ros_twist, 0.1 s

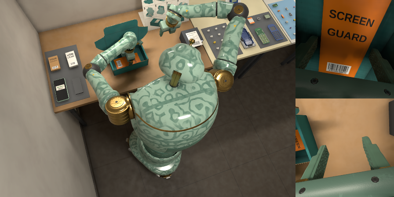R 511 -158 1002, 21 2 -98, 5 -100 -1, 60. L 506 93 819, -1 13 -99, -100 -5 0, 91. Base. Camera -213 252 2046, 32 -15 -93, -32 -95 4

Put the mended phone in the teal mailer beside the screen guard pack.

right_twist: {linear: {x: 0.000, y: 0.000, z: 0.000}, angular: {x: 0.00, y: 0.00, z: 0.00}}
right_gripper: {position: 0.060}
left_twist: {linear: {x: -0.002, y: 0.022, z: 0.219}, angular: {x: 0.02, y: 0.04, z: 0.09}}
left_gripper: {position: 0.091}
cmd_vel: {linear: {x: 0.000, y: 0.000}, angular: {z: 0.00}}
